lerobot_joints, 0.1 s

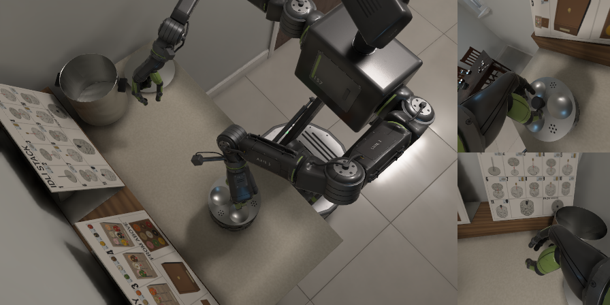R joints 91 85 -92 111 -109 45 -106, 507 -365 190, 24 48 -84, 88 -47 -2, 25, tips 15 27 124, 23 66 125, 6 67 125, -10 40 66, -21 39 59. L joints 106 5 -110 82 87 -101 139, 506 42 165, -3 -4 -100, -40 -91 5, 24, tips 15 -20 124, 15 -73 125, 7 -44 74, -10 -40 66, -21 -39 60. Torso joints 418. Base. Camera 761 267 1349, -26 -27 -93, -76 65 2
{"right_j1.pos": 90.6, "right_j2.pos": 84.6, "right_j3.pos": -91.7, "right_j4.pos": 111.3, "right_j5.pos": -109.4, "right_j6.pos": 45.3, "right_j7.pos": -105.7, "right_grip.pos": 26, "right_thumb_x.pos": 14.7, "right_thumb_y.pos": 26.8, "right_thumb_z.pos": 124.1, "right_index_x.pos": 23.4, "right_index_y.pos": 66.3, "right_index_z.pos": 125.4, "right_middle_x.pos": 5.9, "right_middle_y.pos": 66.9, "right_middle_z.pos": 124.7, "right_ring_x.pos": -9.6, "right_ring_y.pos": 39.8, "right_ring_z.pos": 65.6, "right_little_x.pos": -21.3, "right_little_y.pos": 39.1, "right_little_z.pos": 59.3, "left_j1.pos": 105.9, "left_j2.pos": 5.0, "left_j3.pos": -109.7, "left_j4.pos": 82.2, "left_j5.pos": 86.6, "left_j6.pos": -100.8, "left_j7.pos": 139.1, "left_grip.pos": 25, "left_thumb_x.pos": 14.6, "left_thumb_y.pos": -19.8, "left_thumb_z.pos": 124.1, "left_index_x.pos": 14.8, "left_index_y.pos": -73.2, "left_index_z.pos": 125.0, "left_middle_x.pos": 6.7, "left_middle_y.pos": -43.7, "left_middle_z.pos": 73.9, "left_ring_x.pos": -9.7, "left_ring_y.pos": -40.4, "left_ring_z.pos": 65.8, "left_little_x.pos": -21.4, "left_little_y.pos": -38.9, "left_little_z.pos": 59.6, "t1.pos": 418.4, "forward.pos": 0.0, "left.pos": 0.0, "turn_left.pos": 0.0}

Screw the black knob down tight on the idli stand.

{"right_j1.pos": 90.5, "right_j2.pos": 84.6, "right_j3.pos": -91.8, "right_j4.pos": 111.2, "right_j5.pos": -109.3, "right_j6.pos": 45.2, "right_j7.pos": -105.8, "right_grip.pos": 26, "right_thumb_x.pos": 14.7, "right_thumb_y.pos": 26.8, "right_thumb_z.pos": 124.1, "right_index_x.pos": 23.4, "right_index_y.pos": 66.1, "right_index_z.pos": 125.5, "right_middle_x.pos": 5.9, "right_middle_y.pos": 66.8, "right_middle_z.pos": 124.8, "right_ring_x.pos": -9.7, "right_ring_y.pos": 40.0, "right_ring_z.pos": 64.9, "right_little_x.pos": -21.2, "right_little_y.pos": 39.1, "right_little_z.pos": 58.8, "left_j1.pos": 105.7, "left_j2.pos": 4.9, "left_j3.pos": -109.7, "left_j4.pos": 82.3, "left_j5.pos": 86.6, "left_j6.pos": -100.8, "left_j7.pos": 139.2, "left_grip.pos": 19, "left_thumb_x.pos": 14.6, "left_thumb_y.pos": -23.8, "left_thumb_z.pos": 124.1, "left_index_x.pos": 14.8, "left_index_y.pos": -69.2, "left_index_z.pos": 125.0, "left_middle_x.pos": 6.6, "left_middle_y.pos": -43.8, "left_middle_z.pos": 74.1, "left_ring_x.pos": -9.8, "left_ring_y.pos": -40.2, "left_ring_z.pos": 65.3, "left_little_x.pos": -21.4, "left_little_y.pos": -39.1, "left_little_z.pos": 59.3, "t1.pos": 418.4, "forward.pos": 0.0, "left.pos": -0.1, "turn_left.pos": 0.0}
